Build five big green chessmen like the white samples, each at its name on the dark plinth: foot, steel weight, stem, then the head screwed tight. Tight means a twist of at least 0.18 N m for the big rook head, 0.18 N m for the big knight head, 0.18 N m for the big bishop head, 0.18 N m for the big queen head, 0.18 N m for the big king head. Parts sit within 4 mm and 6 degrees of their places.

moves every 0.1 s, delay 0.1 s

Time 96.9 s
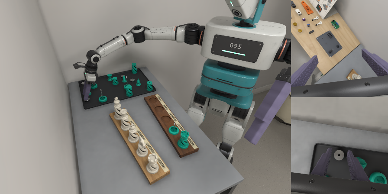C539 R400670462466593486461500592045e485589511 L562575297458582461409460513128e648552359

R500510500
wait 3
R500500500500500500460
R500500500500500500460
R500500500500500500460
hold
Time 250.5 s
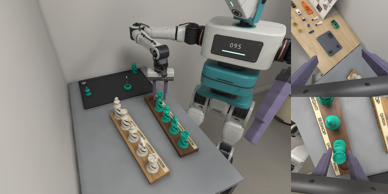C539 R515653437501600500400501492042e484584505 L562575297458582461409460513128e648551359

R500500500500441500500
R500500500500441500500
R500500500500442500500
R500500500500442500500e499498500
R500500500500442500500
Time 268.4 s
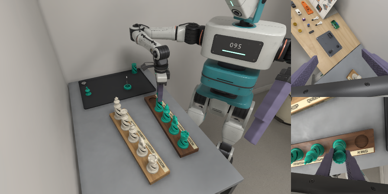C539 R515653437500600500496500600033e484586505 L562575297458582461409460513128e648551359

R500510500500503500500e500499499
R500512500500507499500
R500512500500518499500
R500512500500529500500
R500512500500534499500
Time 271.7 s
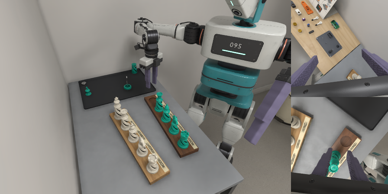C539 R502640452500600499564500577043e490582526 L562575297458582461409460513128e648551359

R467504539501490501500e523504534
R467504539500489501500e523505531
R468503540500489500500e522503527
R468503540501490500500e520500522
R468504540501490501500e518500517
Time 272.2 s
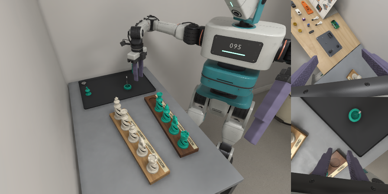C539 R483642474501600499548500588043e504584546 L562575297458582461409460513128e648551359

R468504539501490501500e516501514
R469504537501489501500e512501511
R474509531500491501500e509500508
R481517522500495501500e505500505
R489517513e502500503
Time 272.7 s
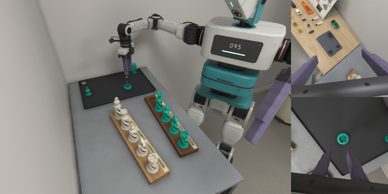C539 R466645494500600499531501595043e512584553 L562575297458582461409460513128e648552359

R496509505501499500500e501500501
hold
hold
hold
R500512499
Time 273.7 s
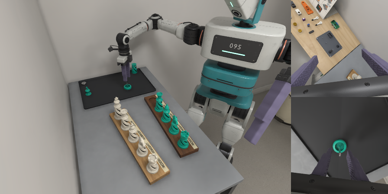C539 R463659497501600500529500596043e512583553 L562575297458582461409460513128e648552359

hold
hold
R500500500500500501460
R500500500500500501460
R500500500500500500460
R500500500500500500470
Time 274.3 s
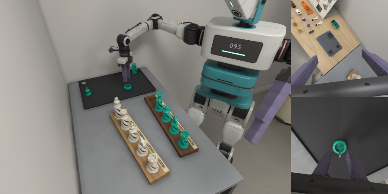C539 R463660497500600500529500596030e512583554 L562575297458582461409460513128e648552359

hold
hold
R505495496500498500500
R512487488500493500500
R521484480500488500500e498502499
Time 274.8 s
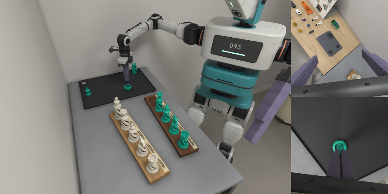C539 R464659496500600500527500596005e512583554 L562575297458582461409460513128e648552359

R528487473500484499500e496503497
R532489470500481499500e493502493
R533490469500480499500e490501492
R533491469500481499500
R532491469500481499500
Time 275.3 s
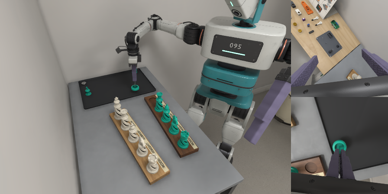C539 R479652482499600500497500600005e509584551 L562575297458582461409460513128e648551359

R532490469500481500500
R533490469500481499500
R532490469499481499500
R531491470499481499500
R526497476500484500500
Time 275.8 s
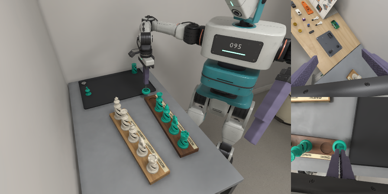C539 R498647465499600500461500592005e499583540 L562575297458582461409460513128e648551359

R518508483500490500500
R511511490499495499500
R505506496
R501501499
R500500500500500500500
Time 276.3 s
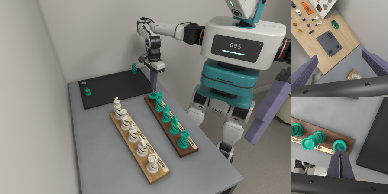C539 R507649457500600500445500584005e493583531 L562575297458582461409460513128e648551359

hold
R499504500
R498511500
R499516500
R500515500
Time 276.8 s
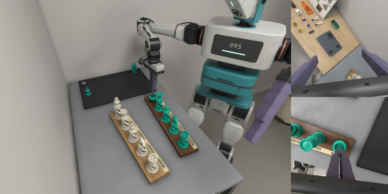C539 R506652457500600500445500584005e493583531 L562575297458582461409460513128e648551359

R500512500
R499509500
R500506500
hold
R500501500
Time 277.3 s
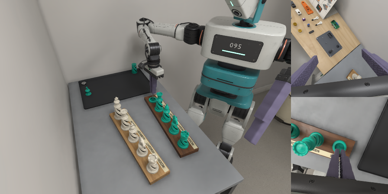C539 R506657457500600500445500584005e493584531 L562575297458582461409460513128e648551359

hold
hold
R500501500501500500540
hold
hold
hold
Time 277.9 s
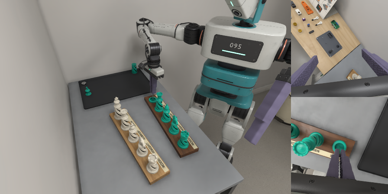C539 R506657457500600500445499584005e492584530 L562575297458582461409460513128e648551359

hold
hold
hold
hold
R499490501
R496472502
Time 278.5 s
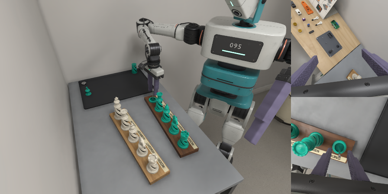C539 R506657457500600501445499584045e492584530 L562575297458582461409460513128e648551359

R487467505499501501500
R473479511498503503500
R461492517498505504500
R454501520498506505500e517503523 Le500500500
R450505521498506506500e517505521
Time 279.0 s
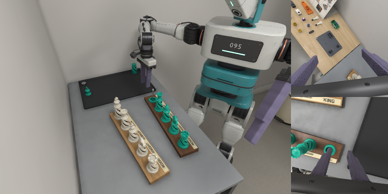C539 R495646461496600498449500586045e497583538 L562575297458582461409460513128e648551359

R450506521498506506500
R450506522498506506500
R450506522497506507500
R450506522497506507500
R450506522498506506500e504501505
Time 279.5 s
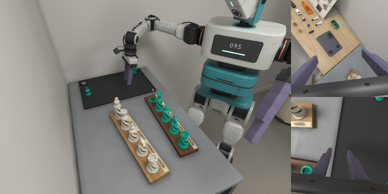C539 R465650474484599493460500592045e505584547 L562575297458582461409460513128e648551359

R449506521498507506500e501502502
R449505521498507507500e499501500
R450505521498506507500e497500498
R450506521498506507500e494500495
R450506522499506507500e492500493
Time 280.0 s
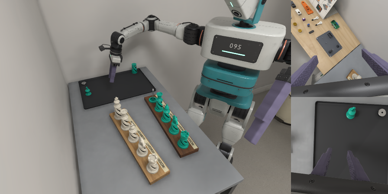C539 R437653486473596492472500596045e505584547 L562575297458582461409460513128e648552359

R450506522500506507500e491500491
R450505521499506507500e489500488
R449505521499506507500e488500486
R449506522499506507500e486500483
R450506521499506507500
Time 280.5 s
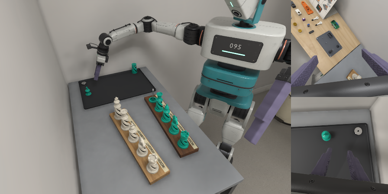C539 R409656498462592494483499598045e500584541 L562575297458582461409460513128e648552359

R450505521499506508500
R451505520499507508500
R459510517499506506500
R472518511500503504500
R483517506e490505476
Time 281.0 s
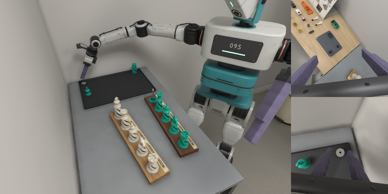C539 R384660509451587496494501600045e490586526 L562575297458582461409460513128e648552359

hold
R498501499500501501500
R500501499
hold
R500507498
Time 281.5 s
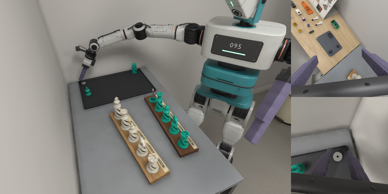C539 R381664510450587497495500600045e488587520 L562575297458582461409460513128e648551359

R501517498
R501523498
R500522499
R500516500
R500507500
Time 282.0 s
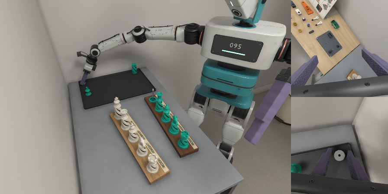C539 R382673509450587497495500600045e487591517 L562575297458582461409460513128e648551359

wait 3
R500500500500500500460
R500500500500500500460
R500500500500500500460
hold
R500500500500500500468
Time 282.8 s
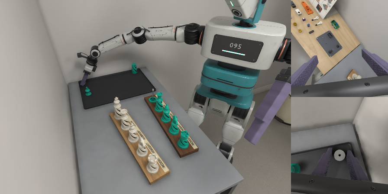C539 R382674509450586497495500600043e487592516 L562575297458582461409460513128e648551359

hold
R506496497500497500500
R516488492500492500500
R528483487500487500500
R539484481500482499500
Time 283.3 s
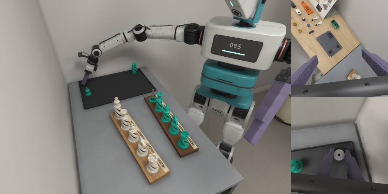C539 R385672507450586495489499599031e489588522 L561575297458582461409460513128e648551359

R545486477499479499500
R547487476499479500500
R548488477500478500500e526497533
R548489477500478499500
R548489476499478498500
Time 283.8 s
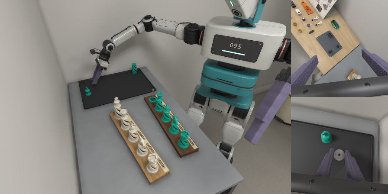C539 R409664496454586477454499589031e503583545 L562575297458582461409460513128e648551359

R548488477499478499500
R548488477500478499500
R548489477500478499500e518500514
R548489478500478499500e518503513
R548489478500479499500e515502510
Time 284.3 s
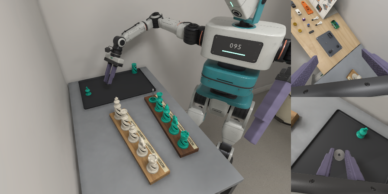C539 R435658484468586461422499563031e514581555 L562575297458582461409460513128e648551359

R548488478500479499500e514501509
R549488478500478499500
R549488478500478499500
R549488479499478499500
R548488479499478499500
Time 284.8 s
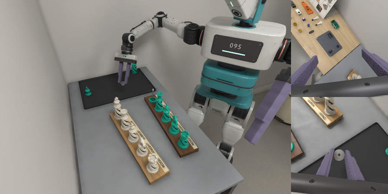C539 R462651473485587453404499527031e521582560 L562575297458582461409460513128e648551359

R549488480500478499500e501505501
R549489480500478499500
R549489480500478499500
R547489480500478499500
R545489482500478499500
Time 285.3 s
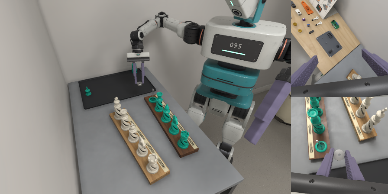C539 R489645462506587451401499486031e522582560 L562575297458582461409460513128e648551359

R538495486500482499500
R526506490500490499500
R515510494499496499500e496504497
R505506497499499500500e500504500
hold
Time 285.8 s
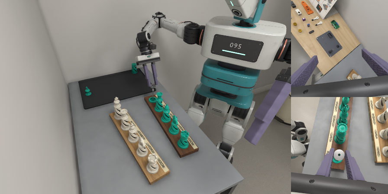C539 R507645455520587454408500461031e517583557 L562575297458582461409460513128e648551359

hold
hold
R500504501
R500508502
R500509501
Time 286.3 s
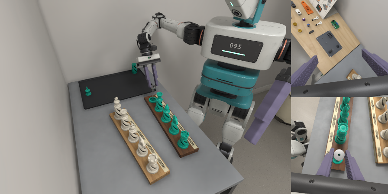C539 R507646455520587454408500461031e517583557 L562575297458582461409460513128e648551359

R500511500
R500519500
R500528500
R500533500
R500533500
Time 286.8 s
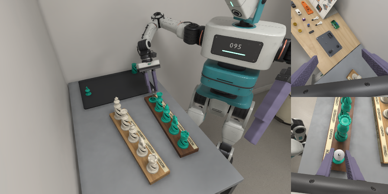C539 R507657455520586454408500461031e516582557 L562575297458582461409460513128e648551359

R500527500
R500520501
R500511501e497502498
Re500504500
hold
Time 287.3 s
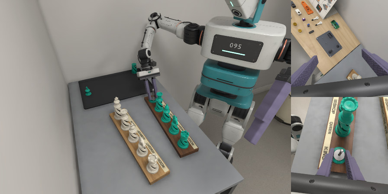C539 R507669455520587454408500461031e512581554 L562575297458582461409460513128e648551359

hold
R500500500500500500519
hold
hold
hold
hold
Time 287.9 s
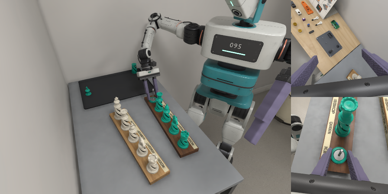C539 R507668455519587454408500461050e512582554 L562575297458582461409460513128e648551359

hold
R499498502
R495492512502505500500
R489485524504512500500
R485486537506518500500
R481490545507521500500
